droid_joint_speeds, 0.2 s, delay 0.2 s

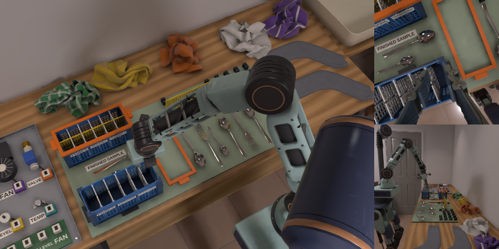R joints -16 29 31 114 -42 39 -96, 420 287 1002, 24 -3 -97, -14 -99 -1, 28. Torso joints 432. Base. Camera -107 456 2134, 44 -27 -86, -49 -87 2

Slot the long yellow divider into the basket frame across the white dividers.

[0.37, 0.17, -0.22, -0.36, 0.35, 0.18, 0.20, 0.80, 0.000, 0.000, 0.000, 0.00]
